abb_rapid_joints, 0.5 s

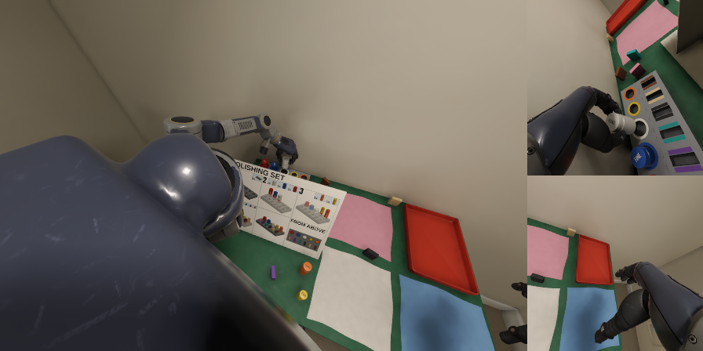R joints 60 57 -62 119 44 -98 34, 461 -239 310, 0 0 -100, 100 0 0, 96, tips 15 -12 123, 21 106 124, 4 106 125, -13 107 122, -28 104 102. L joints 74 74 -104 61 120 -49 -81, 514 444 118, 11 8 -99, -67 75 -1, 27, tips 15 -26 124, 24 -67 125, 6 -67 125, -10 -43 56, -22 -42 51. Torso joints 662. Base. Head 52 52. Camera 80 60 736, 38 48 -79, 79 -62 0
T_ROB_R: MoveAbsJ [59.6,56.7,-62.4,119.2,43.7,-97.9,33.9], vmax, fine, tool0;
T_ROB_R: g_MoveTo 96.0;
T_ROB_R: Set_thumb [14.9,-12.0,123.1];
T_ROB_R: Set_index [21.1,105.6,124.2];
T_ROB_R: Set_middle [3.9,106.3,125.3];
T_ROB_R: Set_ring [-12.6,106.7,121.6];
T_ROB_R: Set_little [-28.2,104.4,102.2];
T_ROB_L: MoveAbsJ [73.9,73.9,-104.0,60.9,119.9,-48.7,-80.6], vmax, fine, tool0;
T_ROB_L: g_MoveTo 26.6;
T_ROB_L: Set_thumb [15.0,-25.6,124.3];
T_ROB_L: Set_index [23.9,-67.4,125.4];
T_ROB_L: Set_middle [6.2,-67.1,124.9];
T_ROB_L: Set_ring [-10.0,-42.9,55.8];
T_ROB_L: Set_little [-22.0,-42.3,50.9];
Set_torso [662.3];
Set_base [0.0,0.0,0.0];
Set_head [51.9,52.1];

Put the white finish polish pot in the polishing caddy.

T_ROB_L: MoveAbsJ [72.2,69.8,-103.1,56.0,119.3,-49.0,-84.2], vmax, fine, tool0;
T_ROB_L: g_MoveTo 11.6;
T_ROB_L: Set_thumb [16.7,-43.6,119.3];
T_ROB_L: Set_index [21.7,-56.3,122.4];
T_ROB_L: Set_middle [6.1,-59.7,122.3];
T_ROB_L: Set_ring [-10.1,-43.1,55.7];
T_ROB_L: Set_little [-21.5,-41.9,51.1];
Set_base [0.1,0.0,0.0];
